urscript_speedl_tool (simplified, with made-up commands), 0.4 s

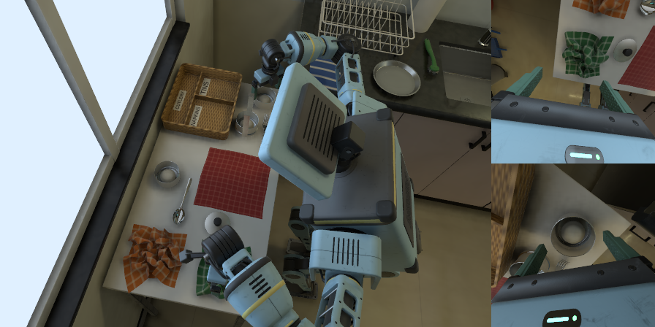R 166 1114 989, 0 100 0, 83 0 55, 108. L 7 957 224, 0 100 0, 19 0 98, 110. Base. Camera 1183, 6 87 50, 100 -7 0

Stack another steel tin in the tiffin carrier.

right: speedl(in_tool([0.001, 0.000, 0.061, 0.00, 0.00, 0.00]), a=5)
right: rq_move(4)
left: speedl(in_tool([0.000, 0.000, 0.000, 0.00, 0.00, 0.00]), a=5)
left: rq_move(0)
set_base([0.000, 0.000, 0.000])
